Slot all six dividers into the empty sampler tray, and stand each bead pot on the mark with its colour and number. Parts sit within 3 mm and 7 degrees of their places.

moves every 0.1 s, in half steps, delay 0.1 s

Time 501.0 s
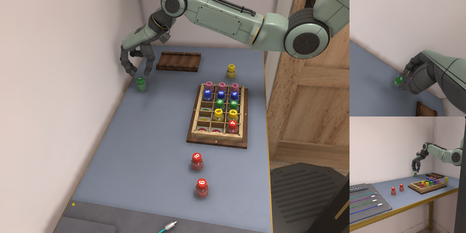C545 R461625430493600501402493520026t520533649i531578650m508578650r487549580e576586402

R499520490
R498520494
R499516498
R500510500
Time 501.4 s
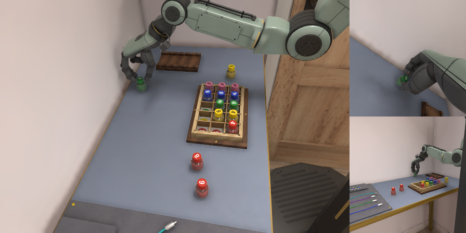C545 R461630428493600501402493520026t520533649i531578650m508578650r487549580e577586401

hold
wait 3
Rt500502500i500499500m500499500
Rt500505500i500495500m500496500
hold
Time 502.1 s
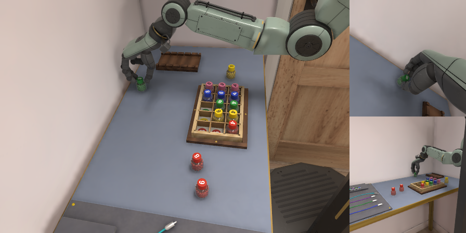C545 R461630428493600501402493520024t520534649i531578650m508578650r487549580e577586401

Rt500504500i500495500m501496500
Rt500504500i500495500m501496500
Rt500504500i500495500m500496500
Rt500499500i499500500m500495500
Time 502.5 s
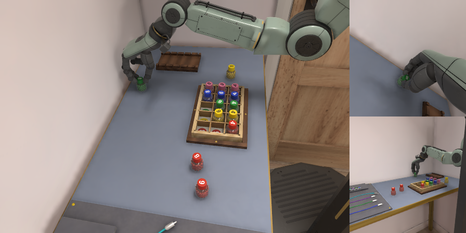C545 R461630428493600501402493520015t520538649i532572651m508573650r487549580e577586401

Rt500504499i499498499m500499499
Rt501509497i499496498m500498498r500500497
Rt501510497r500500496
hold
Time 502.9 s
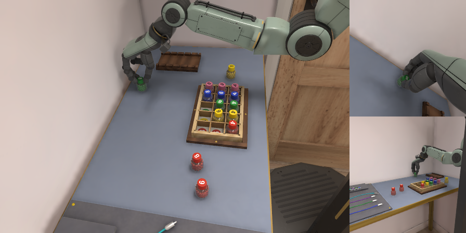C545 R461630428493600501402493520014t520539649i531572650m508572649r487549578e577586401

Ri499495499m499497499r500500497
R500496500r500500497
R500476500r500500497
R504450499500498500500r500500497
